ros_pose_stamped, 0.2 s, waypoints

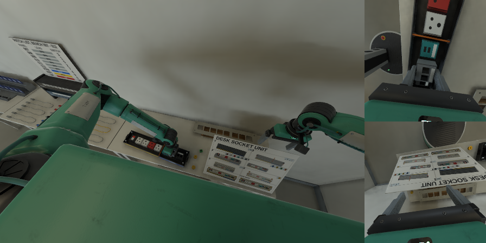R 449 -333 343, -1 0 -100, 0 100 0, 110. L 398 155 77, 0 0 -100, 99 -12 0, 47. Base. Head 14 55. Camera 125 16 856, 55 14 -82, 24 -97 0
right_pose: {position: {x: 0.4494, y: -0.3329, z: 0.3428}, orientation: {x: 0.000, y: -1.000, z: 0.000, w: 0.003}}
right_gripper: {position: 0.1100}
left_pose: {position: {x: 0.3982, y: 0.1551, z: 0.0770}, orientation: {x: -0.748, y: -0.664, z: 0.002, w: 0.001}}
left_gripper: {position: 0.0471}
base: {forward: 0.0000, left: 0.0000, turn_left: 0.000}
head: {pan: 0.246, tilt: 0.962}

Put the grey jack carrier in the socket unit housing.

right_pose: {position: {x: 0.4493, y: -0.3327, z: 0.3429}, orientation: {x: 0.001, y: -1.000, z: 0.000, w: 0.003}}
left_pose: {position: {x: 0.3992, y: 0.1539, z: 0.0669}, orientation: {x: -0.748, y: -0.664, z: 0.002, w: 0.001}}
left_gripper: {position: 0.0373}
base: {forward: 0.0000, left: 0.0001, turn_left: 0.000}
